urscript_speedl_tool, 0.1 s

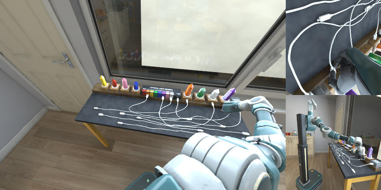R 625 641 438, 44 67 59, -86 51 6, 1, tips 18 36 106, 19 58 109, 7 45 63, -10 42 56, -22 42 51. Base. Head -35 48. Camera 694, 0 75 67, 100 0 0

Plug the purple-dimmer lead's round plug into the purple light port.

speedl(in_tool([-0.011, -0.012, 0.013, 0.25, -0.02, 0.21]), a=5)
rq_move(255)
set_thumb([0.000, 0.000, 0.000])
set_index([0.000, 0.000, 0.000])
set_middle([0.000, 0.000, 0.000])
set_ring([0.000, 0.000, 0.000])
set_little([0.000, 0.000, 0.000])
set_base([0.000, 0.000, 0.00])
set_head([0.00, 0.00])
